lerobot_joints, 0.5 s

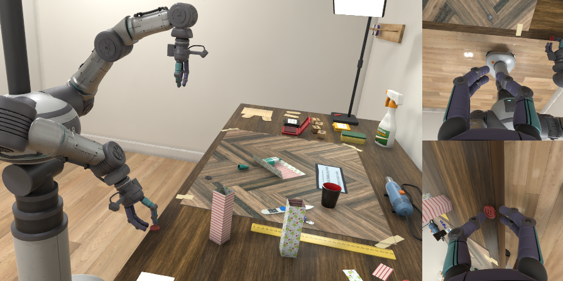R joints 120 34 47 117 59 53 96, 401 -135 773, 59 0 -81, -81 1 -59, 18, tips 0 -15 96, 8 14 97, -8 15 96. L joints 147 -8 -4 40 9 -107 93, 373 136 1041, 0 0 -100, 0 -100 0, 8, tips 0 10 96, 8 -9 97, -8 -9 97. Torso joints 156. Camera 664 -774 1226, -20 92 -34, 97 23 7
{"right_j1.pos": 119.5, "right_j2.pos": 34.4, "right_j3.pos": 46.8, "right_j4.pos": 116.8, "right_j5.pos": 59.1, "right_j6.pos": 52.5, "right_j7.pos": 95.9, "right_grip.pos": 22, "right_thumb_x.pos": 0.0, "right_thumb_y.pos": -15.0, "right_thumb_z.pos": 96.0, "right_index_x.pos": 7.6, "right_index_y.pos": 14.0, "right_index_z.pos": 97.1, "right_middle_x.pos": -7.6, "right_middle_y.pos": 14.7, "right_middle_z.pos": 96.4, "left_j1.pos": 147.2, "left_j2.pos": -8.0, "left_j3.pos": -4.4, "left_j4.pos": 39.9, "left_j5.pos": 9.5, "left_j6.pos": -107.3, "left_j7.pos": 93.5, "left_grip.pos": 10, "left_thumb_x.pos": 0.0, "left_thumb_y.pos": 10.2, "left_thumb_z.pos": 96.0, "left_index_x.pos": 7.6, "left_index_y.pos": -9.5, "left_index_z.pos": 97.1, "left_middle_x.pos": -7.6, "left_middle_y.pos": -9.5, "left_middle_z.pos": 97.1, "t1.pos": 156.3}

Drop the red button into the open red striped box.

{"right_j1.pos": 116.3, "right_j2.pos": 34.9, "right_j3.pos": 46.2, "right_j4.pos": 119.4, "right_j5.pos": 45.7, "right_j6.pos": 55.3, "right_j7.pos": 103.9, "right_grip.pos": 22, "right_thumb_x.pos": 0.0, "right_thumb_y.pos": -15.5, "right_thumb_z.pos": 95.8, "right_index_x.pos": 7.6, "right_index_y.pos": 13.9, "right_index_z.pos": 97.2, "right_middle_x.pos": -7.6, "right_middle_y.pos": 14.8, "right_middle_z.pos": 96.3, "left_j1.pos": 147.2, "left_j2.pos": -8.0, "left_j3.pos": -4.4, "left_j4.pos": 39.9, "left_j5.pos": 9.5, "left_j6.pos": -107.3, "left_j7.pos": 93.5, "left_grip.pos": 10, "left_thumb_x.pos": 0.0, "left_thumb_y.pos": 10.2, "left_thumb_z.pos": 96.1, "left_index_x.pos": 7.6, "left_index_y.pos": -9.1, "left_index_z.pos": 97.2, "left_middle_x.pos": -7.6, "left_middle_y.pos": -9.1, "left_middle_z.pos": 97.2, "t1.pos": 156.3}
